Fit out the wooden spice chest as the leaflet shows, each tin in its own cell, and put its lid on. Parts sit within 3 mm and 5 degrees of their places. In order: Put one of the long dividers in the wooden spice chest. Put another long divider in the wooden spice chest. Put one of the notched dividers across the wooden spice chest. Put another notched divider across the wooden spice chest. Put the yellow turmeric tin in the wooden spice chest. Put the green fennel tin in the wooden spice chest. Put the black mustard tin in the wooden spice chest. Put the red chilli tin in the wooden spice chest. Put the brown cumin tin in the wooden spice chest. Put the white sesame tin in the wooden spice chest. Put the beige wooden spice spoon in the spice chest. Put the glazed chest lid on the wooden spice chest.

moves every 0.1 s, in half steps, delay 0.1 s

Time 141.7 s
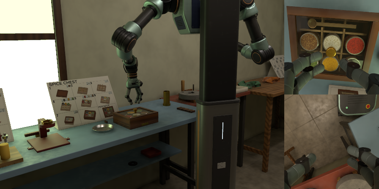C512 R638560696500600500402500478053t500464646i512535647m488535647e670522626 L481588632504600501422504438027t500522645i512476647m488480646e472494559

L502472501
Li500499500
hold
hold
L501498498
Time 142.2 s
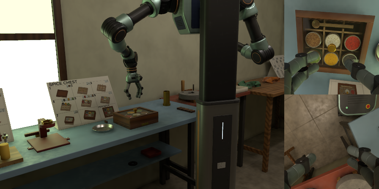C512 R638560697500600500402500478053t500464646i512535647m488535647e670522626 L481579632504600502422504437044t500531645i512470647m488470647e463484562

hold
hold
hold
hold
hold
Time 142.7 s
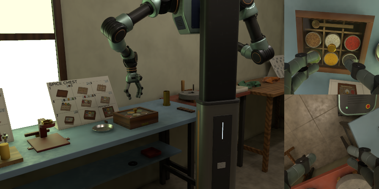C512 R638560697500600500402500478053t500464646i512535647m488535647e670522626 L481579632504600502422504438044t500531645i512470647m488470647e463484562

hold
hold
hold
hold
hold
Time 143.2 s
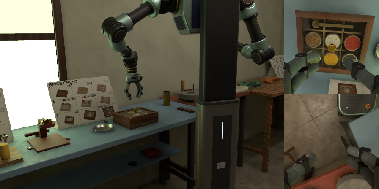C512 R638560696500600500402500478053t500464646i512535647m488535647e670522626 L481579632504600502422504438044t500531645i512470647m488470647e463484562

done
